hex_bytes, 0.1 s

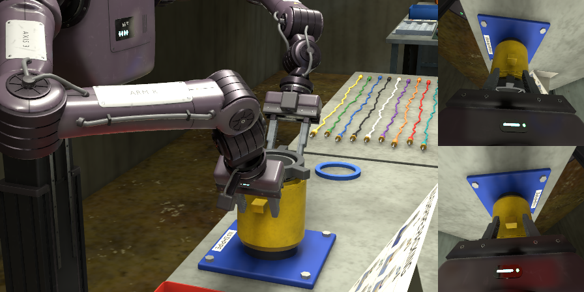R 70 450 1070, 20 82 54, -94 0 34, 50. L 131 400 1236, -20 82 -54, 94 0 -34, 50. Camera 583, 0 30 95, 100 0 0

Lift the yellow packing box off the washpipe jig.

80480180C8008008008BA8517FD8958018088078BE
